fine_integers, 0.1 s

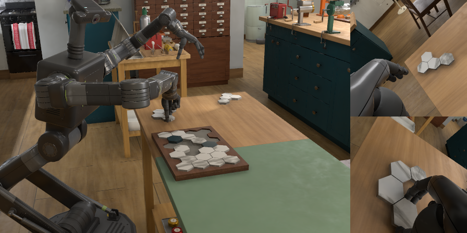R 403 153 15, 0 0 -100, -16 99 0, 47, tips 15 17 124, 24 79 125, 6 79 125, -10 40 64, -21 39 58. L 440 484 213, 0 -1 -100, -96 -26 0, 96, tips 15 12 123, 21 -106 124, 4 -106 125, -13 -107 122, -28 -104 102. Base. Camera 835 -1503 640, -22 91 -34, 97 22 -3
40251,15342,1466,-2568,31296,-40,4680,1488,1696,12414,2361,7867,12541,631,7885,12514,-986,4031,6351,-2099,3939,5765,43962,48364,21259,24932,-19028,97,9600,1504,1199,12309,2109,-10567,12423,400,-10621,12529,-1253,-10689,12155,-2814,-10438,10221,0,0,0

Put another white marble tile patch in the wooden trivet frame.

40271,15368,2248,-2567,31297,-49,3180,1789,4966,11517,2269,6069,12240,581,6136,12014,-986,4033,6058,-2047,3934,5606,43950,48392,21248,24937,-19031,98,9600,1504,1199,12309,2109,-10567,12423,400,-10621,12529,-1253,-10689,12155,-2814,-10438,10221,2,-2,2
